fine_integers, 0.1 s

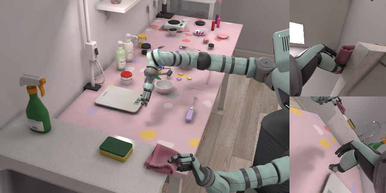R 799 -274 79, 21 11 -97, 63 75 21, 37, tips 12 15 104, 18 64 105, 3 64 105. L 921 184 170, 96 -27 8, 6 -6 -100, 2, tips 13 -26 105, 18 -44 102, 5 -38 53. Camera 1295 818 917, -34 -76 -56, -92 40 1
79858,-27419,7945,10302,27890,2560,3653,1240,1484,10439,1772,6408,10505,349,6386,10543,92141,18368,17030,-10446,13349,-14804,217,1274,-2594,10524,1834,-4366,10196,546,-3775,5295

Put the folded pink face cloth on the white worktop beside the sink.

79913,-27453,7888,10309,27887,2557,3655,1236,1496,10440,1795,6339,10588,399,6432,10556,92342,18296,16834,-10434,13344,-14802,49,2085,-3952,10273,1787,-4513,10340,544,-3777,5287
